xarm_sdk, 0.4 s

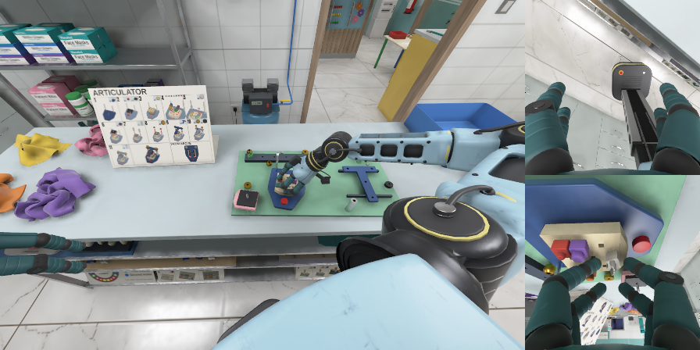R 399 -313 75, 38 41 -83, -71 70 3, 26, tips 18 -21 131, 19 21 132, -19 16 130, -19 -16 130. L 350 216 275, 0 0 -100, 0 -100 0, 112, tips 19 66 131, 19 -66 131, -19 -66 131, -19 66 131. Base. Head -33 50. Camera 117 -43 574, 54 -35 -76, -55 -84 0
right.set_servo_cartesian([399.0, -312.6, 74.8, 178.2, 34.1, -135.8])
right.set_gripper_position(199)
right.move_thumb(18.2, -21.1, 131.1)
right.move_index(18.6, 21.3, 131.5)
right.move_middle(-18.6, 15.6, 130.1)
right.move_ring(-18.6, -16.1, 129.9)
left.set_servo_cartesian([349.8, 216.4, 274.8, 180.0, 0.1, 0.1])
left.set_gripper_position(850)
left.move_thumb(18.6, 66.1, 131.0)
left.move_index(18.6, -66.1, 131.0)
left.move_middle(-18.6, -66.1, 131.0)
left.move_ring(-18.6, 66.1, 131.0)
base.move(0.0, 0.0, 0.0)
head.move(-33.2, 49.7)

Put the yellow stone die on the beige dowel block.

right.set_servo_cartesian([399.1, -312.4, 88.2, 178.1, 34.2, -135.8])
right.set_gripper_position(192)
right.move_thumb(18.5, -20.8, 131.1)
right.move_index(18.6, 21.0, 130.9)
right.move_middle(-18.6, 19.7, 130.8)
right.move_ring(-18.6, -19.9, 130.9)
left.set_servo_cartesian([349.8, 216.2, 274.9, 179.9, 0.1, 0.1])
base.move(0.0, 0.1, 0.0)
